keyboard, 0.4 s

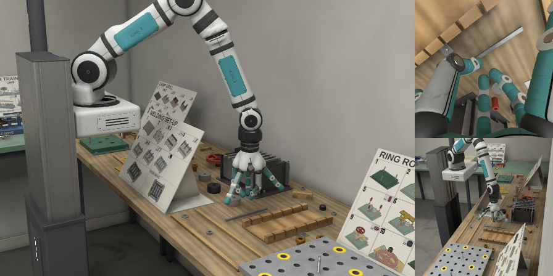R 136 578 1393, 0 100 0, -55 0 83, 16, tips 0 -16 147, 111 -36 131, 9 13 147, -10 13 147, -110 -35 132. Base. Camera 654, 0 27 96, 100 -1 0

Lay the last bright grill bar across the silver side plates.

> a1 f50 w1
